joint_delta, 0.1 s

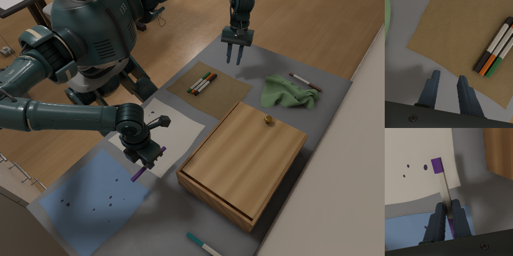R joints 120 46 -124 98 -71 76 -46, 478 -258 82, 0 0 -100, 100 -2 0, 12. L joints 102 67 -98 108 -76 78 -31, 442 271 83, 6 -26 -96, -95 -32 3, 28. Torso joints 258. Base. Camera 835 -440 739, -40 44 -80, 79 61 -6

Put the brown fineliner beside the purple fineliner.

R501453514540513480579497 L504496501449486489533500 B500500500
